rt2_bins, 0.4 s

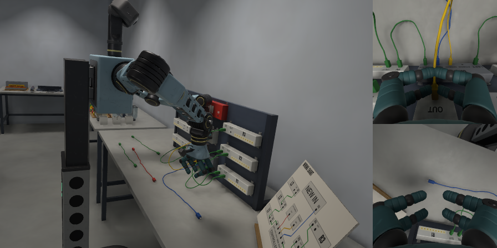R 287 -401 174, 2 1 -100, -30 95 0, 24, tips 19 -20 109, 19 20 109, -19 20 109, -19 -20 109. L 496 -59 190, 4 -1 -100, 1 100 0, 0, tips 19 4 107, 19 -6 107, -19 -11 108, -19 11 108. Base. Camera -184 -1214 589, 44 87 -22, 90 -43 9

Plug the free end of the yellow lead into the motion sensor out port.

0 127 128 128 128 128 128 200 128 128 128 128 128 128 128 128 128 128 128 128 132 128 128 128 128 128 255 128 128 128 128 128 128 128 128 128 128 128 128 128 128 128
